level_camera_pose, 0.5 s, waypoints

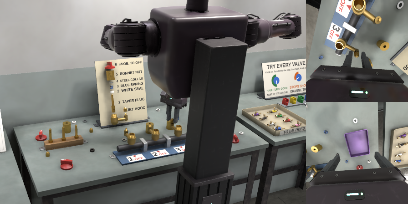R 357 722 1855, 0 100 0, 94 0 34, 110. L 135 797 1668, 0 100 0, -78 0 63, 27. Base. Camera 896, 2 40 92, 100 -6 0
R589681714500600500594500534110 L534699667500600500422500563027 B500500500

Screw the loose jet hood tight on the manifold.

L534699667500600500407500463027 B499499500
